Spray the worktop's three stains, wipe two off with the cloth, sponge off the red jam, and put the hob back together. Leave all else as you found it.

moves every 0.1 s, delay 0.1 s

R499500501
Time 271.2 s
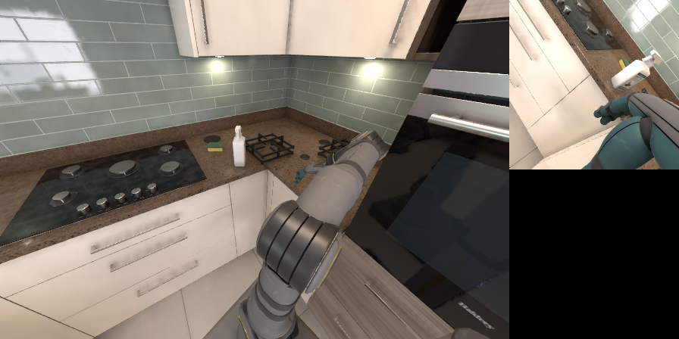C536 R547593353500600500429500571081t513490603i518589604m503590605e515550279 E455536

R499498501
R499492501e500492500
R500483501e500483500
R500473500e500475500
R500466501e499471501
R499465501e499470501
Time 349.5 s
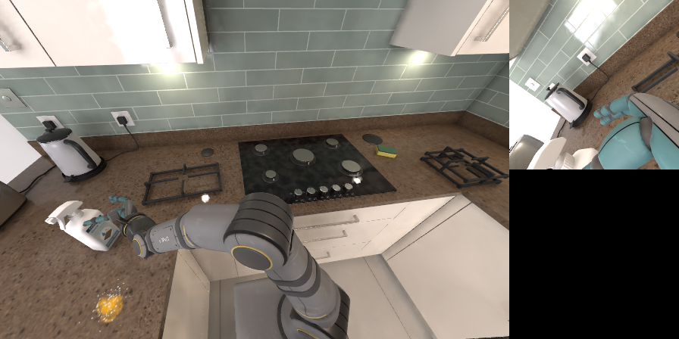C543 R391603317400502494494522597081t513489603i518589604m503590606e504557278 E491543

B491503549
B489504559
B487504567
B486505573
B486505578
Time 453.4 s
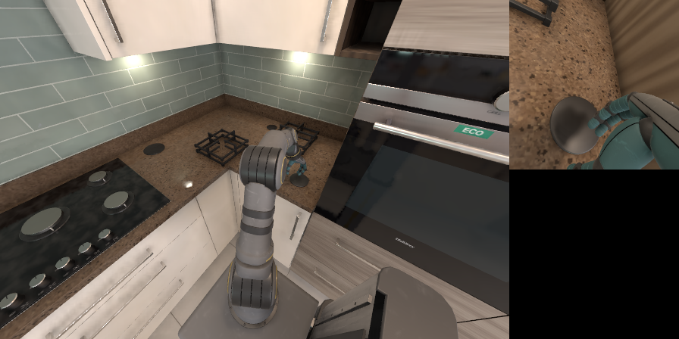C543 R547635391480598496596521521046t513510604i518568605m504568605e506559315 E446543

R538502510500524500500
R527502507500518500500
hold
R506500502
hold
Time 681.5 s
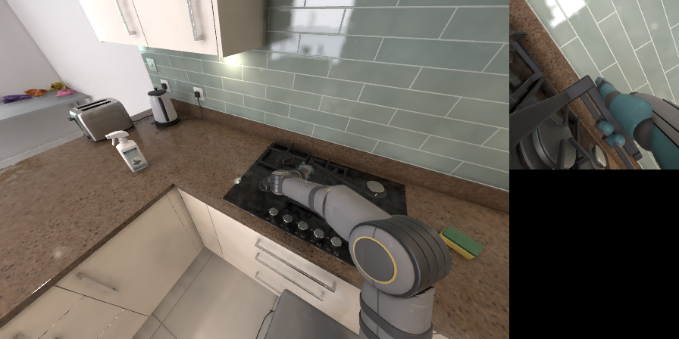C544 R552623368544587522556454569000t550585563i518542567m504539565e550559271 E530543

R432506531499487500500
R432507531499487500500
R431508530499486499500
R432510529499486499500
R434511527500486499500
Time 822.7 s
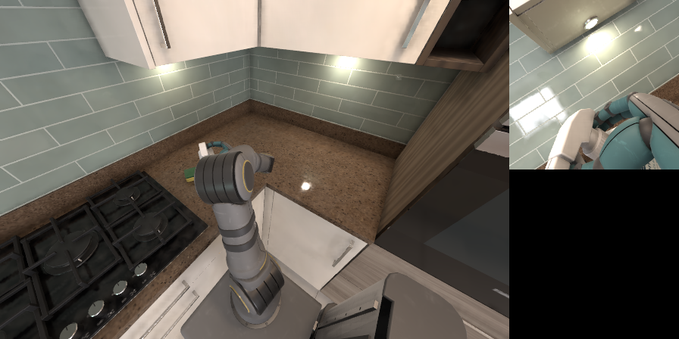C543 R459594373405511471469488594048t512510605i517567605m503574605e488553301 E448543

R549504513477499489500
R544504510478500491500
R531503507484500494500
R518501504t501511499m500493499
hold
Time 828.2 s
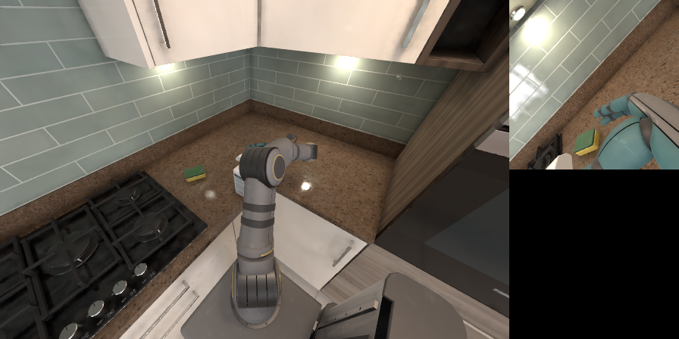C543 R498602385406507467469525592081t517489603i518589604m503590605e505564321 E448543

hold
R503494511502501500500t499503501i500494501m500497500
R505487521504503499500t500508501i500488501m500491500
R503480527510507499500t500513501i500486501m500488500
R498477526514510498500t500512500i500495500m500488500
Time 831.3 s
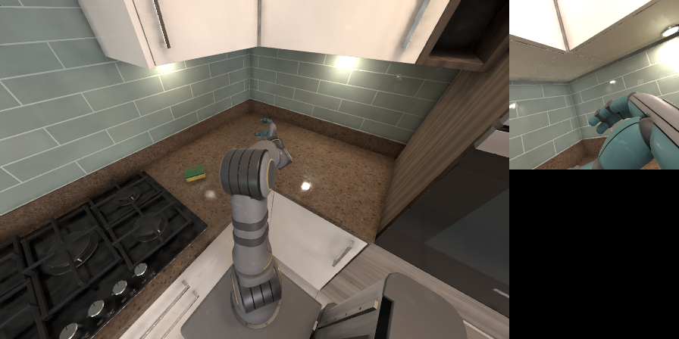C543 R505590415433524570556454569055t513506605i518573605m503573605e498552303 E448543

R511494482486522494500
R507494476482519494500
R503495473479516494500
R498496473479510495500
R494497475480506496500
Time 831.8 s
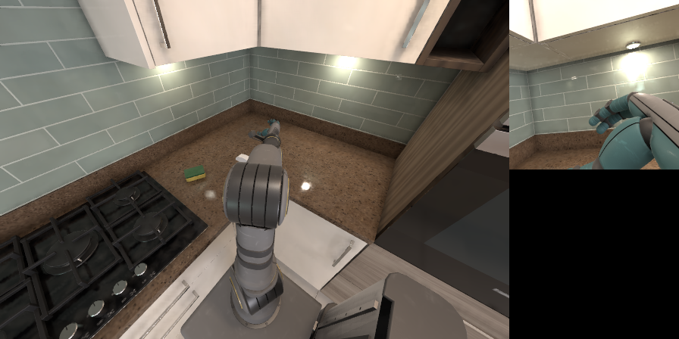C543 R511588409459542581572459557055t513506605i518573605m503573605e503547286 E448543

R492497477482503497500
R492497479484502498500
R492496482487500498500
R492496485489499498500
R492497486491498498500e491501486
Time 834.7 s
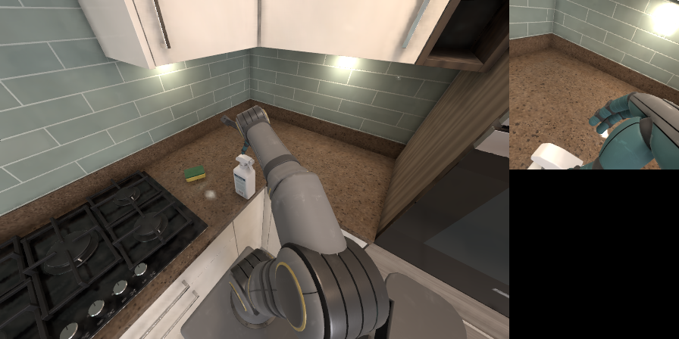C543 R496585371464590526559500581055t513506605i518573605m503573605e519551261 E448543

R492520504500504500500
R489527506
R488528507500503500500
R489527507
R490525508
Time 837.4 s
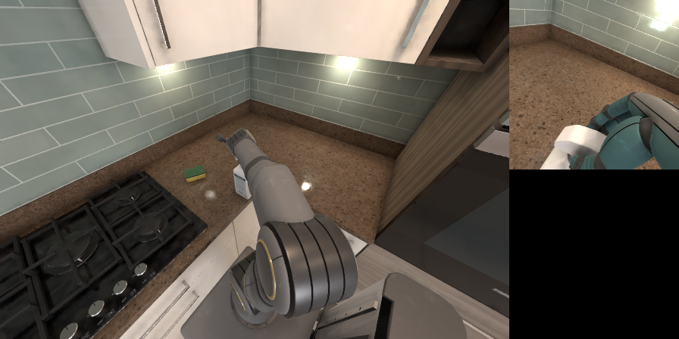C543 R490602375466590527562500578024t513520605i518556606m503556606e514549266 E448543

Rt500501500i500498500m500499500
Rt501513496i499492497m500495498
Rt502525490i499484493m501490496
Rt504533485i499479490m501487494
R499499500
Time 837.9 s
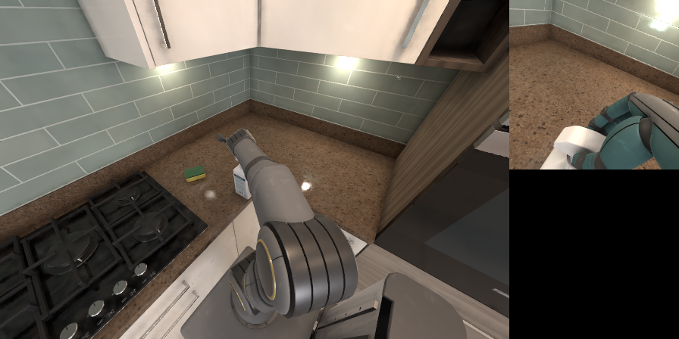C543 R490602375466590527562500578018t513523604i518553605m503554605e514549266 E448543

R499492500i499479491
R500486500
R500485501
hold
R500493501
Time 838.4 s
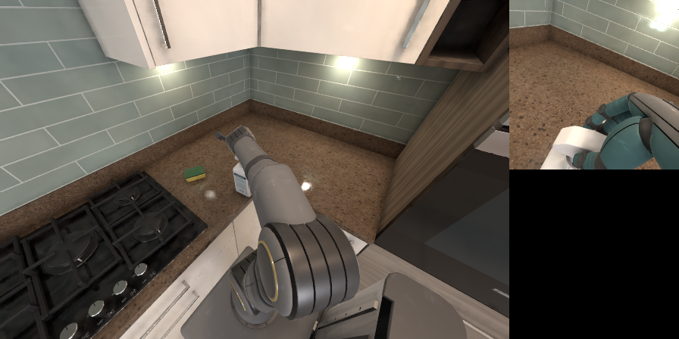C543 R490599375466590527562500578017t512523604i523550605m505554605e514549266 E448543

hold
Rt507533485i494482492m499487495
hold
hold
hold
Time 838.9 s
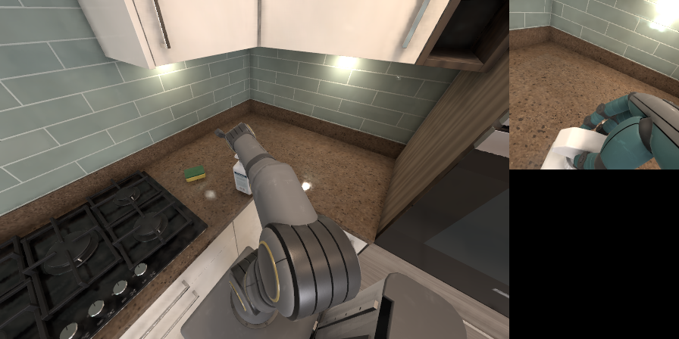C543 R490598375466590527562500578017t511522604i525549605m504554606e515549265 E448543

Rt508534485i492482491m500487494
hold
hold
hold
Rt505534484i503480491m500491496
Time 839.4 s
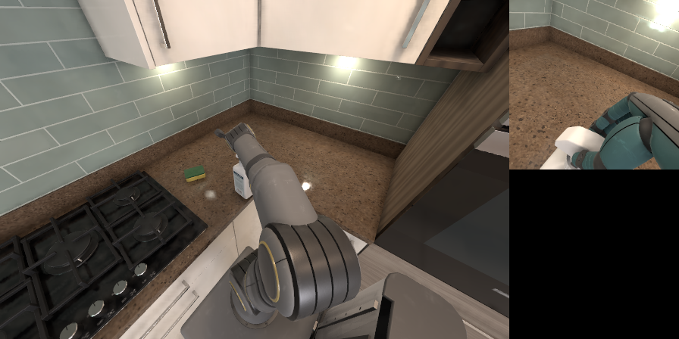C543 R490598375466590527562500578017t515522605i514552605m504551605e515549265 E448543

hold
Rt501534484m501493497
hold
Rt499532485
hold
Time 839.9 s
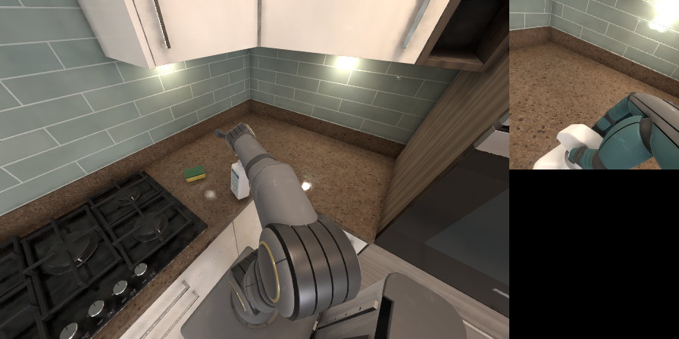C543 R490598375466590527562500578016t518523604i513552605m503550605e515549265 E448543

hold
Rt498532485i503478490
hold
hold
Ri497479491m500488495
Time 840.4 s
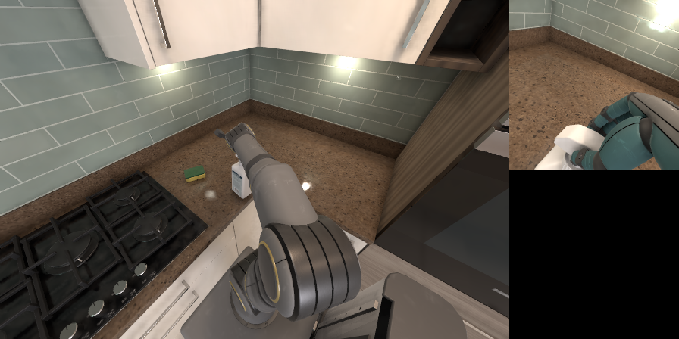C543 R490598375466590527562500578017t512523604i520552605m504554606e515549265 E448543

hold
Rt508531486i495482492m499485493
hold
Rt511531486
hold
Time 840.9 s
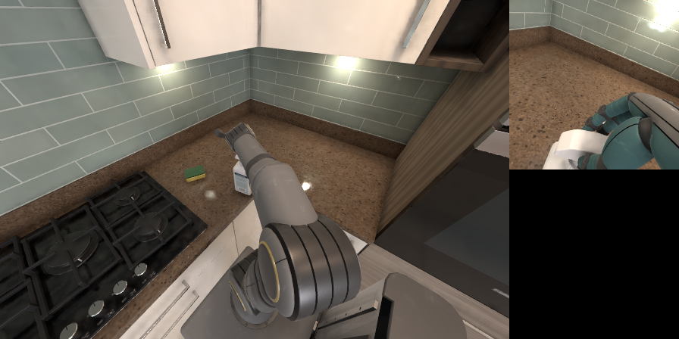C543 R490598375466590527562500578017t507524604i520550605m503555606e515549265 E448543

Rt510532486i497480491
hold
Rm501488494
hold
Ri501479490m501490496
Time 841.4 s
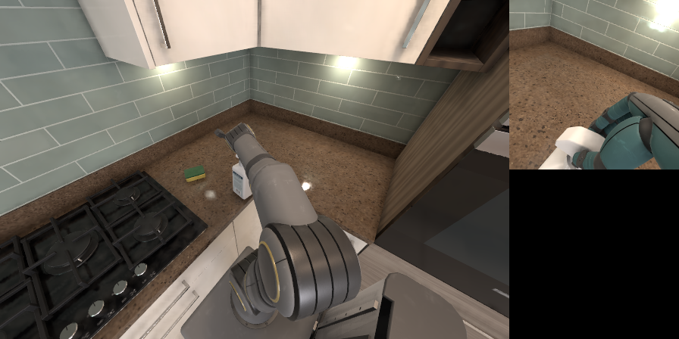C543 R490598375466590527562500578017t514523604i515552605m502551605e515549265 E448543

hold
hold
hold
Ri492483492m501489495
hold
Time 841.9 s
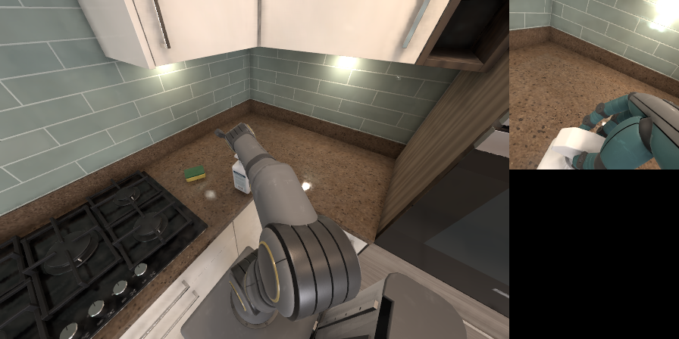C543 R490598375466590527562500578017t512521605i525548604m503553606e515549265 E448543

R500499500
Rt508534484i491483491m500488494
hold
hold
hold
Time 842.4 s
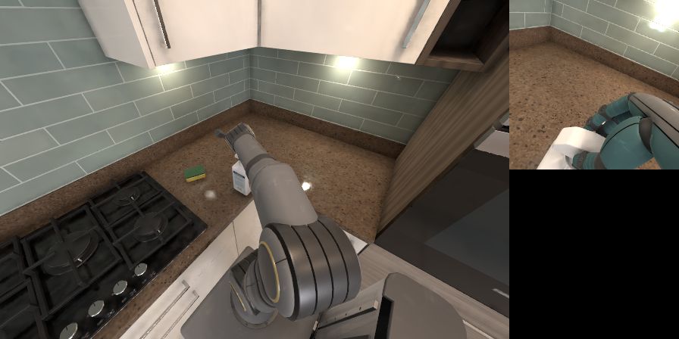C543 R490598375466590527562500578017t513522604i519551605m504552605e515549265 E448543

hold
Rt503533485m500491496
hold
hold
hold
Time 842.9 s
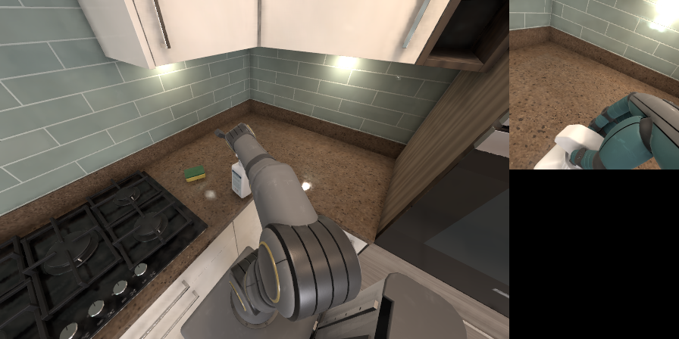C543 R490598375466590527562500578017t516523604i517553605m503551605e515549265 E448543

hold
Rt502532485
hold
hold
hold
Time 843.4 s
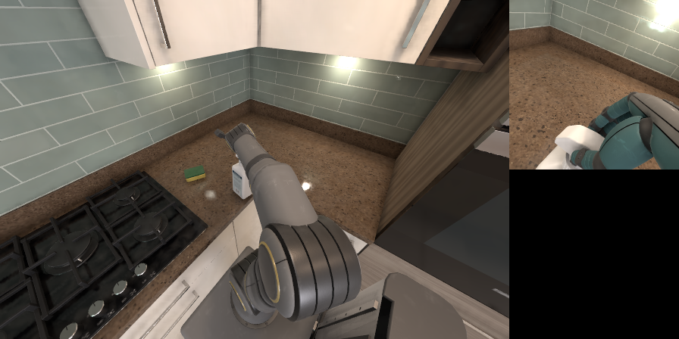C543 R490598375466590527562500578017t515523604i517553605m503551605e515549265 E448543

Rt501532486
hold
hold
hold
hold
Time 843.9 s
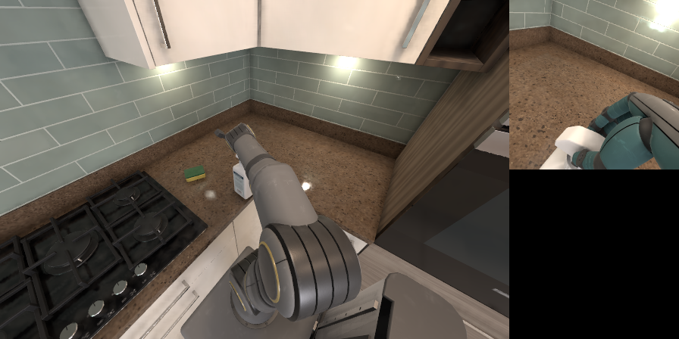C543 R490598375466590527562500578017t513523604i517552605m503552605e515549265 E448543

hold
hold
hold
hold
hold
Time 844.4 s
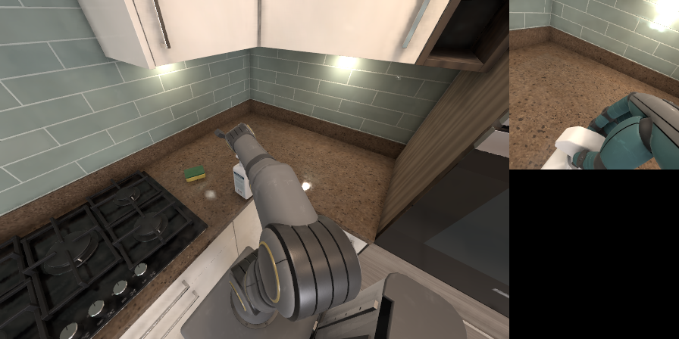C543 R490598375466590527562500578017t513523604i517552605m503552605e515549265 E448543

hold
R493499503500507499500
R486499507500514498500
R480500509500520498500
R477500511500523498500
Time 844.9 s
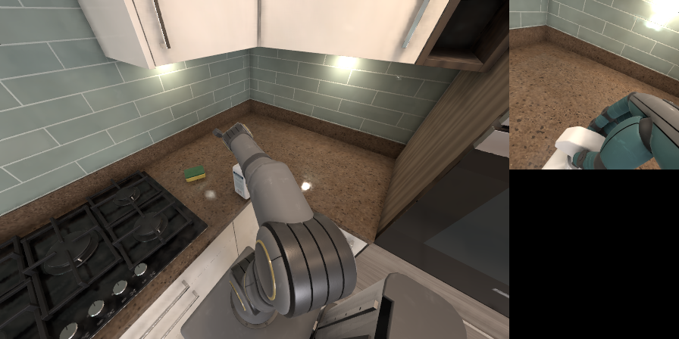C543 R489598375468590529566500575017t513523604i517552605m503552605e513548267 E448543

R476500511500524498500
R476500511500524498500t502532485i500479491m501489495
R478502510500522498500
R481504508500519498500
R487507506500513498500
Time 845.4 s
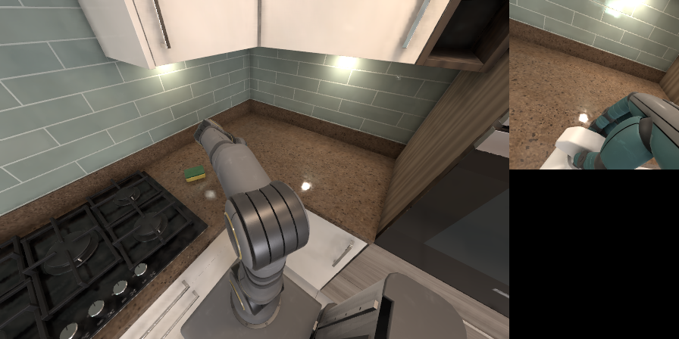C543 R481599379480591537586498552017t512523604i515552605m503552605e503547277 E448543

R492509503
R496507502
R499504500500501500500
R500501500
hold
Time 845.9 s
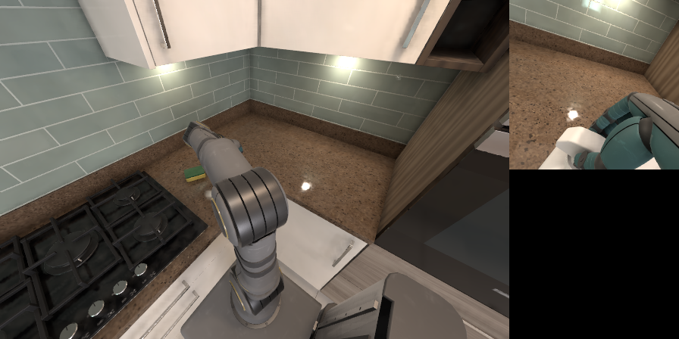C543 R478601381486591539591497541017t511523604i515552605m503552605e499547282 E448543

hold
R500501501t502525491i502483494m501492497
Rt501509498i501494499m500497499
Rt500499500i499500500m500501500
Rt500499500i498501500m500501500
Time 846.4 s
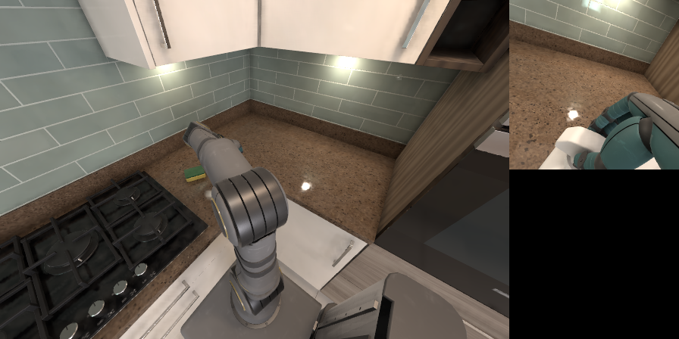C543 R478602381486591539591497541018t512522604i516553605m503553605e499547283 E448543

Rt499499500i499502500m500502500
R500501500t499499500i499503500m500503500
Rt499496500i500506500m500506500
Rt500491499i501511500m500511500
Rt501485499i502515500m501515500
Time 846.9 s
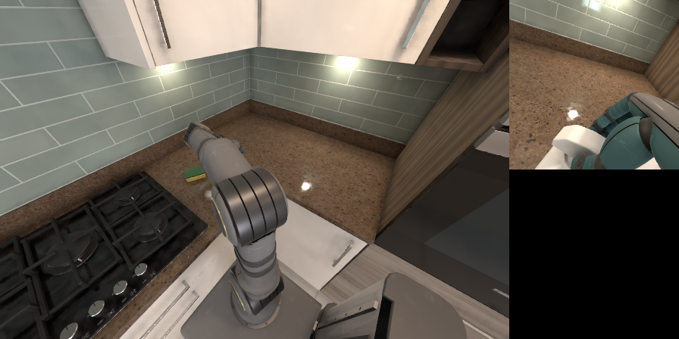C543 R478602381486591539591497541029t512517605i514558605m503558605e499547283 E448543

Rt501482499i502516500m501516500
Rt501490500i502510500
Rt500497501
R500498500
R501490497t500502500
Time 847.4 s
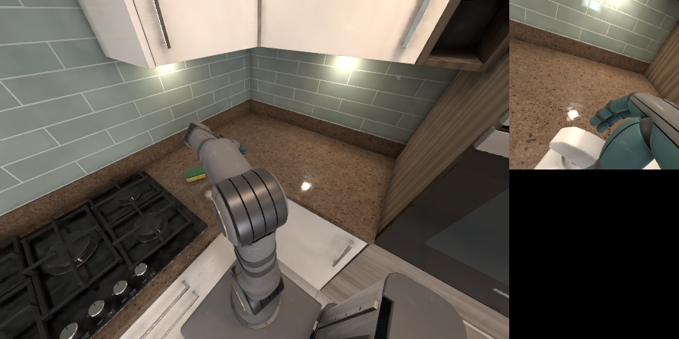C543 R478602381486591539591497541062t512501604i517575606m503575606e499547283 E448543

R503480493
R505468487
R506460483
R506457482
R506460484
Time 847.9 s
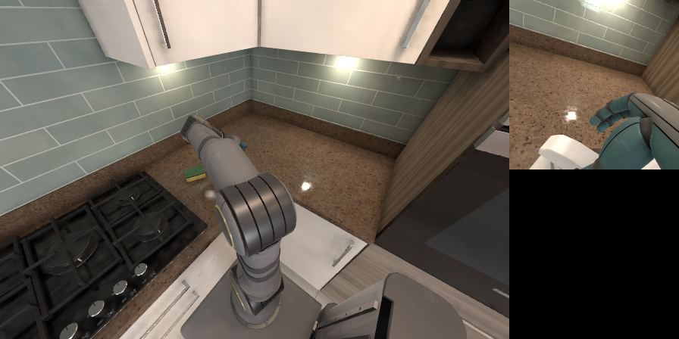C543 R479594378486591539591497541060t512503604i517575606m503576606e502547279 E448543

R504472489
hold
hold
R500498500
hold
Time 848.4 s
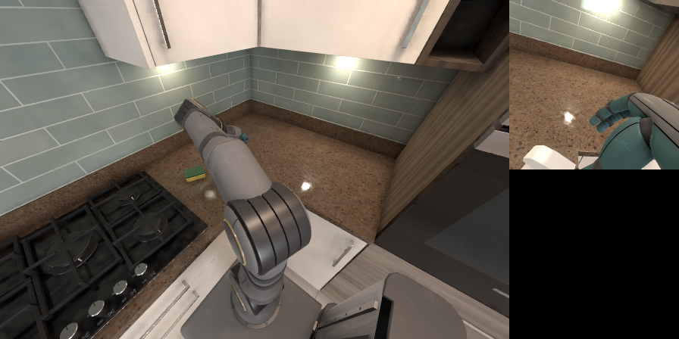C543 R480584373486591539591497541060t512503604i517575606m503576606e504547275 E448543

hold
hold
R502487499t500497500i501503500m500503500
R505475496t500492500i501509500m500508500
R516468485t500487499i500512499m500513500
R527469474i500510499
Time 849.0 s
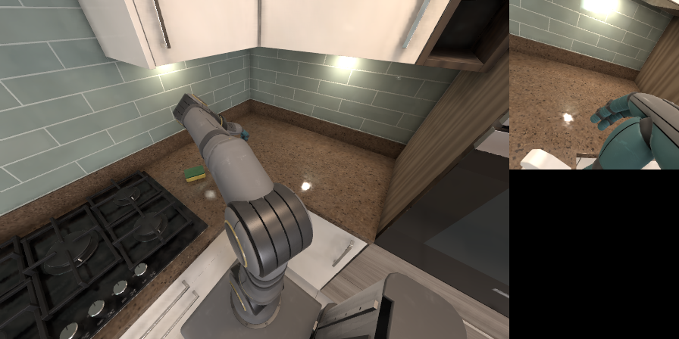C543 R481580373486591539591497541071t512498604i518582606m503581606e505547275 E448543

R537474465
R541478461e525510459
R538483463
R531487469
R520492479
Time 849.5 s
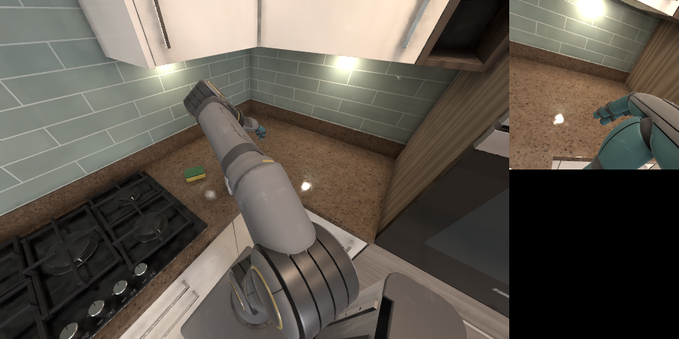C543 R496570359485591539591497541081t512490603i518587605m503589606e514550260 E448543

hold
hold
R501499500
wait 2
E502500
E516500
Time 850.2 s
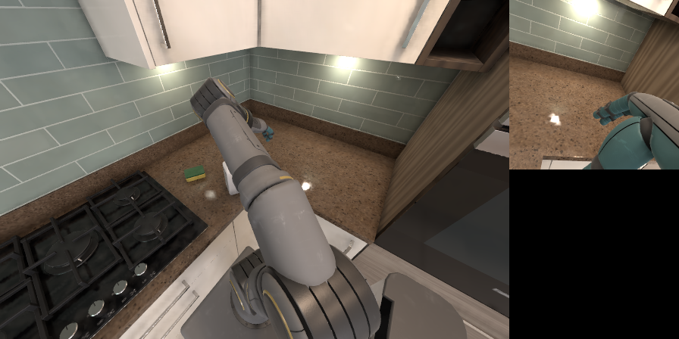C543 R499569356486591539591497541081t512490603i518587605m503589606e516551258 E448543

E543500
E577500
E610500
E634500
E647500
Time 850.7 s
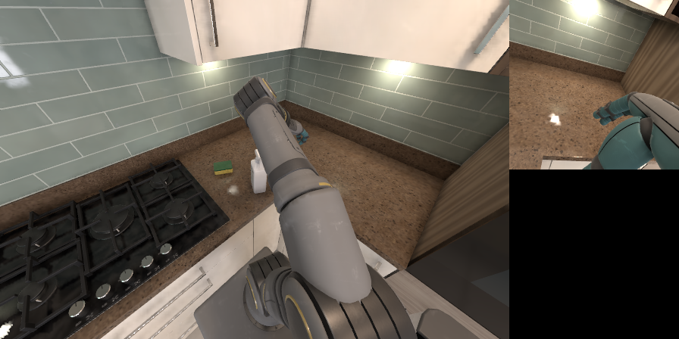C543 R539569350499591541599497510081t512490603i518587605m503589606e525551251 E467543

E646500
E633500
E607500
E572500
hold
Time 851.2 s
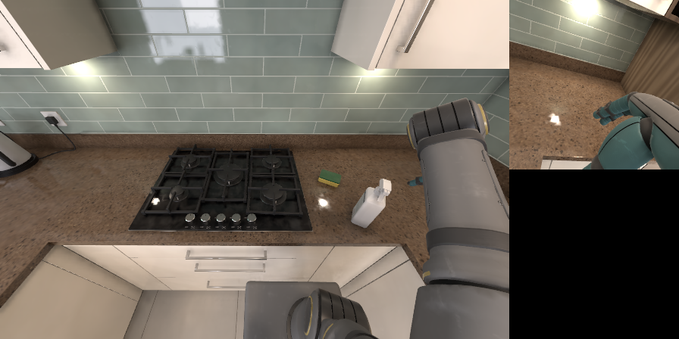C543 R606569302524591534586497448081t512490603i518587605m503589606e535551232 E504543

hold
hold
hold
hold
hold
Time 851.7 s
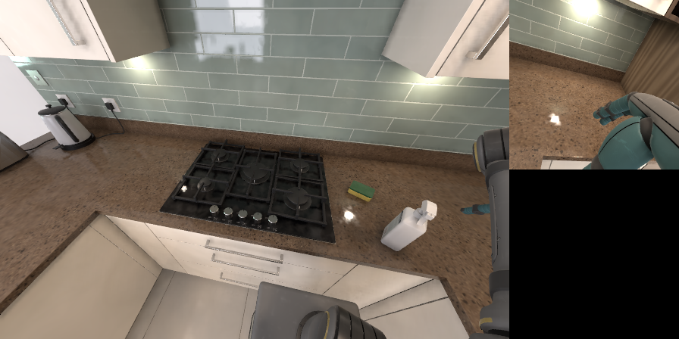C543 R615569287528591530578497437081t512490603i518587605m503589606e535551228 E511543

hold
hold
hold
hold
hold
